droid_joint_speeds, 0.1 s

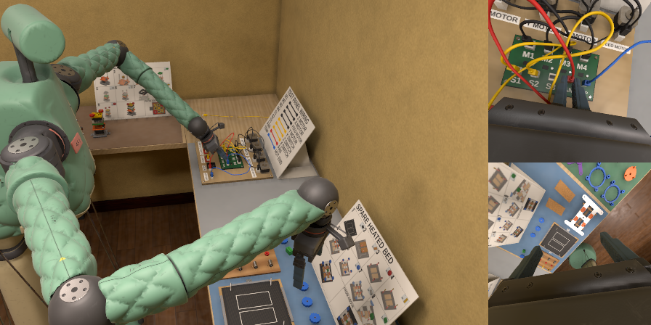R joints 98 75 -90 97 -87 97 -117, 729 -595 434, 0 0 -100, -65 -76 0, 110. L joints 66 74 -102 112 30 -39 69, 694 481 50, 58 -1 -81, -1 -100 0, 11. Torso joints 814. Base. Camera 423 -1307 1246, 17 81 -56, 98 -19 2

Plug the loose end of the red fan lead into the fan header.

[0.00, -0.01, 0.00, -0.01, 0.00, 0.00, 0.00, 0.00, -0.02, -0.02, 0.00, -0.05, -0.01, 0.03, 0.00, 1.00, -0.001, 0.000, 0.000, 0.00]
